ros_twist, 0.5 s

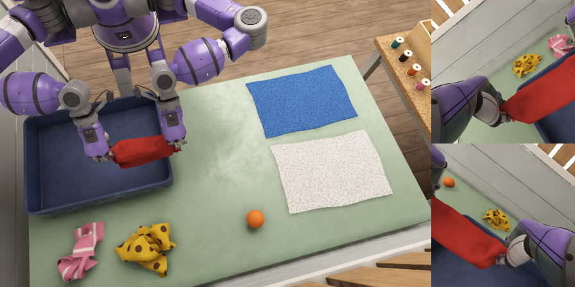R 495 -111 176, 0 0 -100, 100 0 0, 0, tips 16 37 126, 21 50 126, 7 48 126, -13 47 121. L 502 95 177, 0 0 -100, -100 1 0, 0, tips 16 -37 125, 22 -51 126, 5 -51 126, -12 -47 121. Base. Camera 877 132 1040, -36 10 -93, 25 97 1

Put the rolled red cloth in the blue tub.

right_twist: {linear: {x: 0.000, y: 0.000, z: 0.000}, angular: {x: 0.00, y: 0.00, z: 0.00}}
right_gripper: {position: 0.000}
right_thumb: {thumb_x: 0.000, thumb_y: 0.000, thumb_z: 0.000}
right_index: {index_x: 0.000, index_y: 0.000, index_z: 0.000}
right_middle: {middle_x: 0.000, middle_y: 0.000, middle_z: 0.000}
right_ring: {ring_x: 0.000, ring_y: 0.000, ring_z: 0.000}
left_twist: {linear: {x: 0.000, y: 0.000, z: 0.000}, angular: {x: 0.00, y: 0.00, z: 0.00}}
left_gripper: {position: 0.000}
left_thumb: {thumb_x: 0.000, thumb_y: 0.000, thumb_z: 0.000}
left_index: {index_x: 0.000, index_y: 0.000, index_z: 0.000}
left_middle: {middle_x: 0.000, middle_y: 0.000, middle_z: 0.000}
left_ring: {ring_x: 0.000, ring_y: 0.000, ring_z: 0.000}
cmd_vel: {linear: {x: 0.000, y: -0.020}, angular: {z: 0.000}}
